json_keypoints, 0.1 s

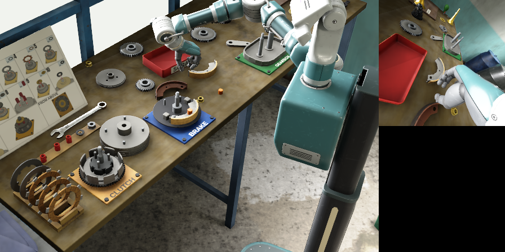R 556 -300 925, 0 0 -100, -55 -84 0, 22, tips 15 28 124, 24 65 125, 6 66 125, -10 40 66, -21 40 59. Base. Camera -75 1145 2044, 29 -69 -67, -91 -42 3
{"arm": {"points": [556.0, -299.9, 1044.9, 567.8, -282.6, 924.8, 544.5, -318.1, 924.9], "thumb": [14.8, 28.0, 124.3], "index": [23.5, 65.2, 125.4], "middle": [6.1, 65.8, 125.1], "ring": [-9.9, 40.2, 65.6], "little": [-21.0, 39.5, 59.0]}, "base": [0.0, 0.0, 0.000]}

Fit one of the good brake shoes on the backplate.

{"arm": {"points": [543.1, -316.4, 1042.7, 560.5, -304.4, 922.6, 525.8, -329.1, 922.7], "thumb": [14.9, 27.7, 124.3], "index": [24.0, 64.7, 125.3], "middle": [6.0, 65.1, 125.1], "ring": [-10.0, 40.1, 64.9], "little": [-20.7, 39.6, 59.0]}}
